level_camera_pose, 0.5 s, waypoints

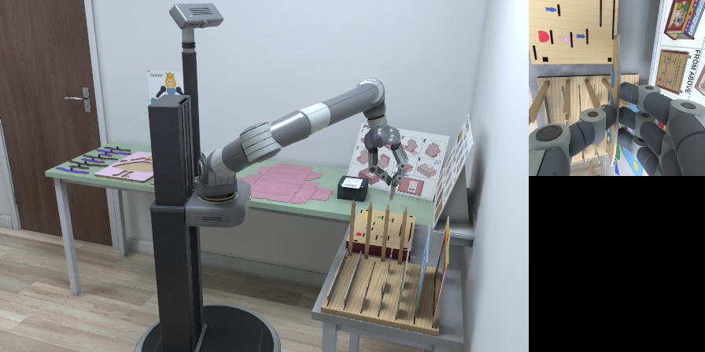R 414 557 1494, 30 95 -12, 89 -33 -31, 0, tips 0 -12 175, 30 9 177, 0 9 177, -30 9 177. Base. Camera 858, 0 35 94, 100 0 0
R604639623530595488589467469000t500500500i500500500m500500500r500500500 B500500500

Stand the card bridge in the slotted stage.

R617660650543588482583453471000t500518492i500491497m500491497r500491497
